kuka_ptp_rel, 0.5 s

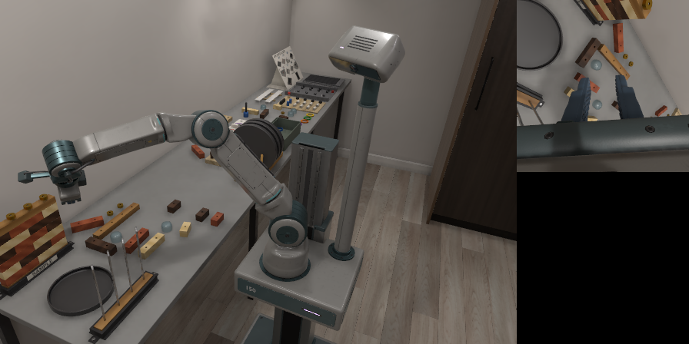R joints 71 34 37 71 123 -82 6, 355 -548 374, -34 -50 -79, -48 -63 61, 28. Torso joints 519. Base. Camera 960 297 980, -79 -35 -50, -42 90 3

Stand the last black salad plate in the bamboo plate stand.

PTP_REL {A1 13.85, A2 5.41, A3 13.08, A4 -7.04, A5 10.22, A6 -7.67, A7 -0.60}
SET_torso({t1 1.2})
